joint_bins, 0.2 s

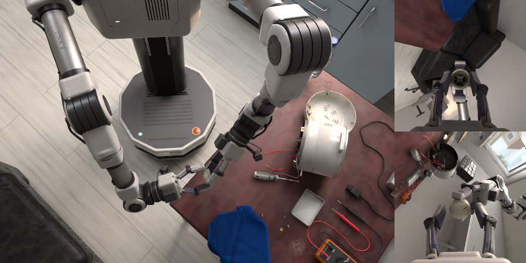R joints 85 -19 52 97 -91 -100, 560 153 203, -22 97 11, -64 -23 73, 63. L joints 119 11 123 -48 53 116, 554 173 207, 60 -56 -58, 73 9 68, 41. Torso joints 731. Camera 736 115 1139, -32 3 -95, 6 100 1

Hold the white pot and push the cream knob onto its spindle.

128 128 128 128 128 128 168 128 128 128 128 128 128 88 128
